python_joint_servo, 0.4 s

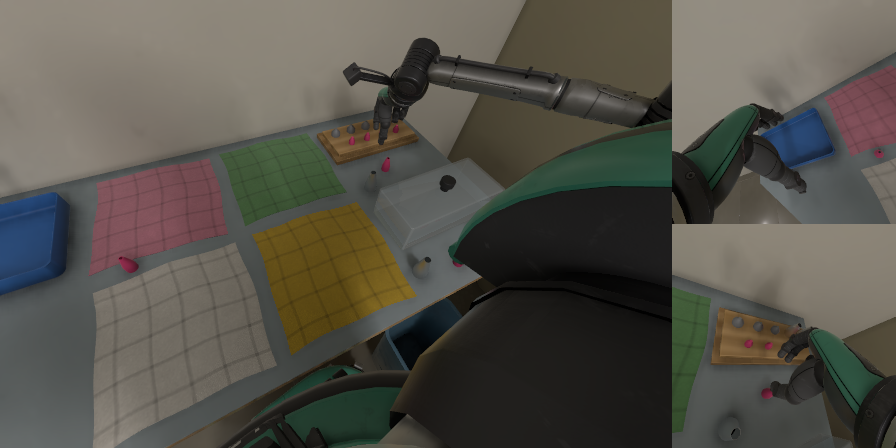R joints 48 86 -51 107 49 -65 68, 492 -480 97, 0 -1 -100, 79 -61 1, 39, tips 14 20 124, 24 74 125, 7 74 126, -10 40 66, -21 39 59. L joints 57 27 -13 107 32 -112 20, 546 241 276, 0 0 -100, -100 0 0, 96, tips 15 12 123, 21 -106 124, 4 -106 125, -13 -107 122, -28 -104 102. Torso joints 259. Base. Head -36 49. Camera 109 -46 483, 45 -38 -80, -58 -81 6
right.servo_j([0.836, 1.499, -0.884, 1.868, 0.860, -1.138, 1.192])
right.gripper.move(0.039)
right.move_thumb(0.014, 0.020, 0.124)
right.move_index(0.024, 0.074, 0.125)
right.move_middle(0.007, 0.074, 0.126)
right.move_ring(-0.010, 0.040, 0.066)
right.move_little(-0.021, 0.039, 0.059)
left.servo_j([0.987, 0.476, -0.220, 1.865, 0.552, -1.956, 0.351])
left.gripper.move(0.096)
left.move_thumb(0.015, 0.012, 0.123)
left.move_index(0.021, -0.106, 0.124)
left.move_middle(0.004, -0.106, 0.125)
left.move_ring(-0.013, -0.107, 0.122)
left.move_little(-0.028, -0.104, 0.102)
torso.move(0.259)
base.move(0.000, 0.000, 0.000)
head.move(-0.621, 0.848)

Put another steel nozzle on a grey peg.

right.servo_j([0.797, 1.560, -0.900, 2.136, 0.788, -1.336, 1.539])
right.move_thumb(0.015, 0.020, 0.124)
right.move_index(0.024, 0.075, 0.125)
right.move_ring(-0.010, 0.041, 0.066)
